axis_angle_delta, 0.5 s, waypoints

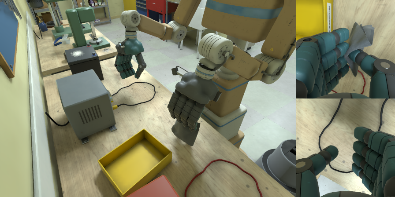R 516 -205 1041, 17 20 -96, 51 -86 -9, 30, tips 0 -29 180, 43 26 183, 14 26 183, -14 26 183, -43 26 183. L 503 213 1047, 30 -3 -95, -92 -28 -28, 0, tips 0 19 180, 43 -4 184, 14 -4 184, -14 -4 184, -43 -4 184. Camera 823 552 1514, -36 -69 -63, -87 50 -6

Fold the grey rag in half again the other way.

right position: 0.0 0.0 0.0; gripper: 3.0; thumb: 0.0 -0.1 0.0; index: 0.0 0.0 0.0; middle: 0.0 0.0 0.0; ring: 0.0 0.0 0.0; little: 0.0 0.0 0.0
left position: 0.2 1.5 0.3; rotation: 0.26 -0.13 -0.96 25.8; thumb: 0.0 -0.8 -0.2; index: 0.0 0.3 -0.1; middle: 0.0 0.3 -0.1; ring: 0.0 0.3 -0.1; little: 0.0 0.3 -0.1
